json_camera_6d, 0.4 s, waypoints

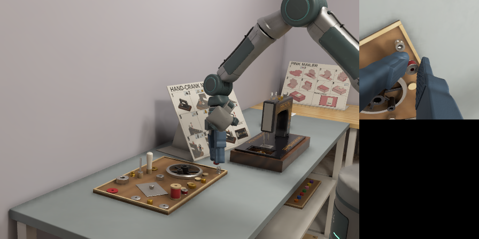R 131 134 1451, 1 100 -7, 33 -7 -94, 17. Base. Camera 521, 5 -97 -23
{"arm": {"position": [0.131, 0.134, 1.451], "rotation": [0.945, 0.016, 0.328, 0.328, -0.070, -0.942], "gripper": 0.017}, "base": [0.000, 0.000, 0.000]}

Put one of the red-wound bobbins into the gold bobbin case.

{"arm": {"position": [0.160, 0.105, 1.470], "rotation": [0.989, 0.118, -0.092, -0.083, -0.086, -0.993], "gripper": 0.017}, "base": [0.000, 0.000, 0.000]}
